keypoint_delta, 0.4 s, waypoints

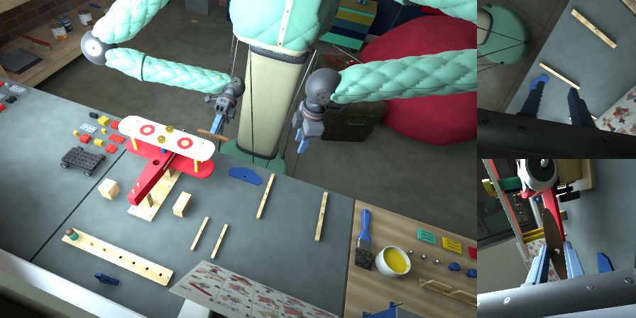R -28 722 686, -32 36 -88, 13 93 33, 24. L 241 591 538, 0 100 0, 1 0 -100, 39. Base. Camera 854, 7 78 62, 100 -9 0

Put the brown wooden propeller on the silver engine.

R421554563500448499489406471 L499499501 B500500501
